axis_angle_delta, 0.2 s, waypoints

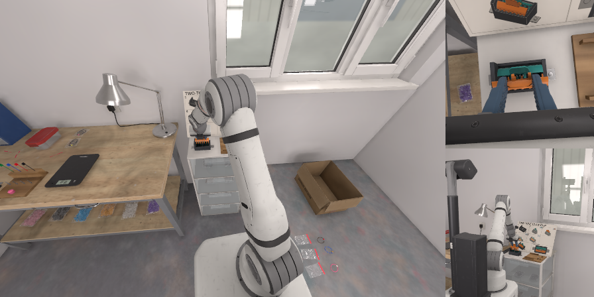R 695 153 974, 46 -1 -89, -9 -99 -3, 35. Camera 4 137 1551, 70 -11 -70, -16 -99 0

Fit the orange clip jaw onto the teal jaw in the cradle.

position: 0.0 0.0 -1.1; rotation: 0.87 -0.24 -0.43 0.3; gripper: 3.2
